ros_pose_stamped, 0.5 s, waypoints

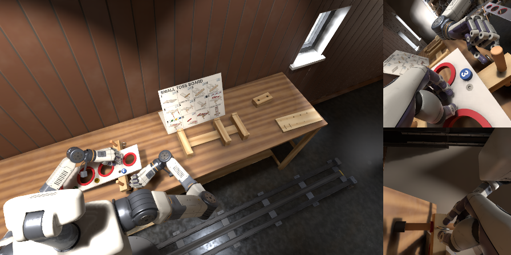R 324 -213 112, 36 76 -54, -77 57 29, 4, tips 15 33 124, 16 60 125, 7 43 74, -10 40 66, -21 39 60. L 452 -167 128, -4 -30 -95, 14 94 -30, 14, tips 15 -32 124, 21 -61 125, 4 -62 125, -12 -62 122, -28 -64 109. Base. Camera -194 -238 1362, 48 -27 -84, -41 -91 6
right_pose: {position: {x: 0.3239, y: -0.2127, z: 0.1118}, orientation: {x: -0.336, y: 0.811, z: 0.323, w: 0.354}}
right_gripper: {position: 0.0043}
right_thumb: {thumb_x: 0.0153, thumb_y: 0.0325, thumb_z: 0.1244}
right_index: {index_x: 0.0155, index_y: 0.0605, index_z: 0.1251}
right_middle: {middle_x: 0.0066, middle_y: 0.0432, middle_z: 0.0741}
right_ring: {ring_x: -0.0096, ring_y: 0.0402, ring_z: 0.0659}
right_little: {little_x: -0.0213, little_y: 0.0393, little_z: 0.0596}
left_pose: {position: {x: 0.4516, y: -0.1672, z: 0.1282}, orientation: {x: -0.072, y: -0.986, z: 0.153, w: 0.008}}
left_gripper: {position: 0.0139}
left_thumb: {thumb_x: 0.0151, thumb_y: -0.0324, thumb_z: 0.1242}
left_index: {index_x: 0.0208, index_y: -0.0611, index_z: 0.1254}
left_middle: {middle_x: 0.0043, middle_y: -0.0615, middle_z: 0.1254}
left_ring: {ring_x: -0.0124, ring_y: -0.0621, ring_z: 0.1218}
left_little: {little_x: -0.0277, little_y: -0.0643, little_z: 0.1090}
base: {forward: 0.0000, left: 0.0000, turn_left: 0.000}

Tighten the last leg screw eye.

right_pose: {position: {x: 0.3246, y: -0.2121, z: 0.1109}, orientation: {x: -0.111, y: 0.870, z: 0.406, w: 0.258}}
right_gripper: {position: 0.0000}
right_thumb: {thumb_x: 0.0163, thumb_y: 0.0445, thumb_z: 0.1214}
right_index: {index_x: 0.0175, index_y: 0.0505, index_z: 0.1221}
right_middle: {middle_x: 0.0066, middle_y: 0.0432, middle_z: 0.0731}
right_ring: {ring_x: -0.0096, ring_y: 0.0402, ring_z: 0.0657}
right_little: {little_x: -0.0206, little_y: 0.0395, little_z: 0.0591}
left_pose: {position: {x: 0.4517, y: -0.1662, z: 0.1222}, orientation: {x: -0.066, y: -0.986, z: 0.150, w: 0.010}}
left_gripper: {position: 0.0211}
left_thumb: {thumb_x: 0.0152, thumb_y: -0.0257, thumb_z: 0.1257}
left_index: {index_x: 0.0214, index_y: -0.0619, index_z: 0.1255}
left_middle: {middle_x: 0.0042, middle_y: -0.0628, middle_z: 0.1260}
left_little: {little_x: -0.0276, little_y: -0.0642, little_z: 0.1090}
base: {forward: 0.0000, left: 0.0001, turn_left: 0.000}
